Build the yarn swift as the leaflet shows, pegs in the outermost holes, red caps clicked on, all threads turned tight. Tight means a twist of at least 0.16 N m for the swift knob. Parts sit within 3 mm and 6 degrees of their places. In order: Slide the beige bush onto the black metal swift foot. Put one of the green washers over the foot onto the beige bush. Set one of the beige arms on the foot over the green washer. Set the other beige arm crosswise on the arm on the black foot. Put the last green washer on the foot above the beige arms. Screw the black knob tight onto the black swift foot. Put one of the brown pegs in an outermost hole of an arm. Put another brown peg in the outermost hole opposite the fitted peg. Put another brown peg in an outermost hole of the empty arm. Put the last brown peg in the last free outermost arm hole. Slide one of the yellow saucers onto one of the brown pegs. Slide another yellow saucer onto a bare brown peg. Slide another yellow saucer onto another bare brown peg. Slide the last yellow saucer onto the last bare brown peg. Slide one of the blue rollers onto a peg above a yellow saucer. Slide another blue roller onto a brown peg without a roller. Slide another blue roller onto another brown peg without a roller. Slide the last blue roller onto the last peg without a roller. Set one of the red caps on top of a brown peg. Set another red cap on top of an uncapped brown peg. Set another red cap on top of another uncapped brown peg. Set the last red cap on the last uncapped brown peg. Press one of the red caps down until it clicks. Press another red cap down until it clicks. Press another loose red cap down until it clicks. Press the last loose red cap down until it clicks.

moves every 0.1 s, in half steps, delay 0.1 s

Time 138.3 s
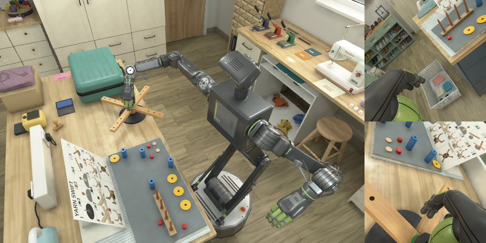C546 R419759537500600500483500402055t517509625i524579625m506580625r490540566l479539560e490704586 L597732354501600500592499540096t515512623i521394624m504394625r487393622l472396602e662734396

R498498524t499505500
R477498547t498501500
R472500538t498500500
R479500520
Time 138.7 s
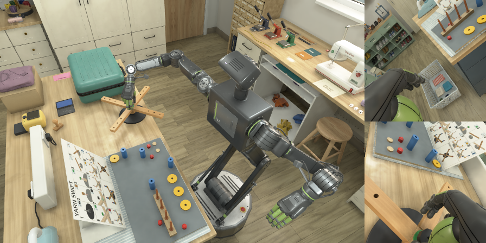C546 R419759541500600500483500402050t517515625i524579625m506580625r490540566l479539560e490704586 L597732354501600500592499540096t515512623i521394624m504394625r487393622l472396602e662734396

R488498507
hold
hold
hold
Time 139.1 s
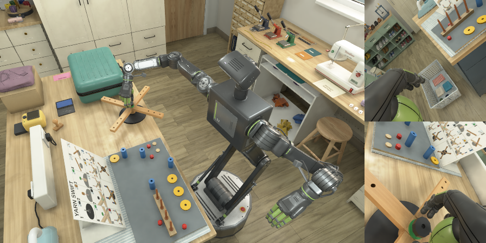C546 R416759544500600500483500401050t516515625i524579625m506580625r490540566l479539560e488705585 L597732354501600500592499540096t515512623i521394624m504394625r487393622l472396602e662734396

hold
hold
hold
R500500493
R499500487
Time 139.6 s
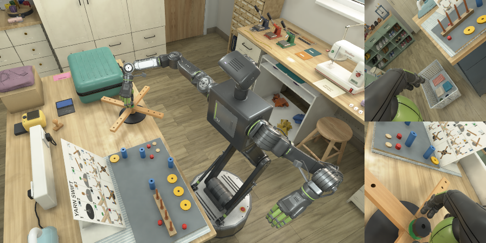C546 R416759544500600500483500402050t516515625i524579625m506580625r490540566l479539560e489705585 L597732354501600500592499540096t515512623i521394624m504394625r487393622l472396602e662734396

R498498485
R498498485
R509498483
R518498480
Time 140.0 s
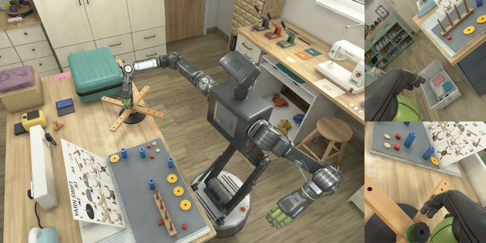C546 R416759541500600500483500402051t515513625i524579625m506580625r490540566l479539560e488706585 L597732354501600500592499540096t515512623i521394624m504394625r487393622l472396602e662734396

R518500475
R513498471
R504498467t501507499
R492498467t500508499
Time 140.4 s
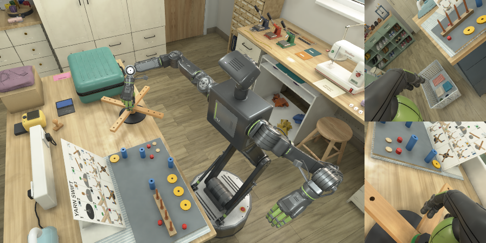C546 R419759536500600500483500402056t517508625i524579625m506580625r490540566l479539560e489705586 L597732355501600500592499540096t515512623i521394624m504394625r487393622l472396602e662734396

R482500471t499510499
R475500478t496510499
R468498489t492508499
R466500497t491504500
